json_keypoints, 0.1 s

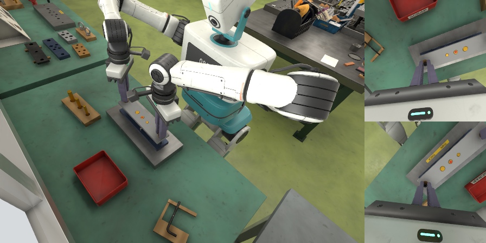R 405 -139 112, 0 0 -100, 73 68 0, 12. L 389 80 112, 0 0 -100, -12 -99 0, 12. Base. Camera 631 392 647, -48 -44 -76, -77 63 12
{"right": {"points": [404.8, -139.1, 231.9, 393.1, -150.3, 112.0, 416.6, -128.5, 111.9]}, "left": {"points": [388.8, 80.4, 231.5, 386.8, 64.1, 111.6, 390.8, 96.0, 111.5]}, "base": [0.0, 0.0, 0.000]}

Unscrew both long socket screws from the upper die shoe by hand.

{"right": {"points": [405.1, -138.3, 231.9, 402.2, -148.0, 111.9, 408.4, -129.0, 111.9]}, "left": {"points": [387.7, 80.6, 231.5, 391.6, 70.9, 111.5, 384.0, 89.7, 111.5]}, "base": [-0.2, 0.0, 0.000]}
